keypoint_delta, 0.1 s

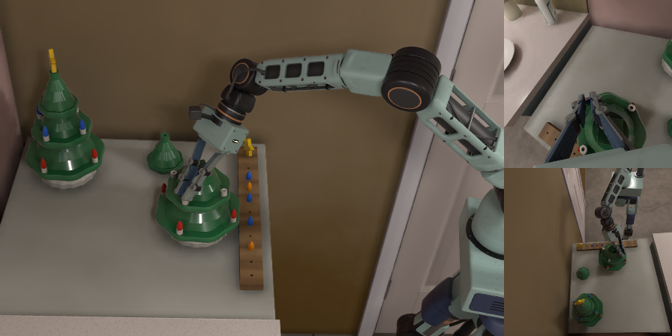R -72 1102 1129, -45 80 -40, -66 0 75, 12. Camera 1269, 4 67 74, 100 -6 0

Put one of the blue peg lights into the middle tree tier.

R500502500492500509508500491
